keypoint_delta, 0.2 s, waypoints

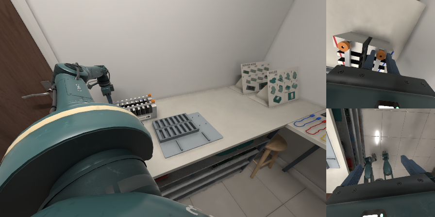R 370 225 29, 0 100 0, 59 0 -81, 110. L -367 404 641, 0 100 0, -40 0 92, 31. Base. Head 54 36. Camera 538, 0 59 81, 100 0 0

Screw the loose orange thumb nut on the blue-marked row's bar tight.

R500500500 L500499499481500487519500516 B500500500 E499500
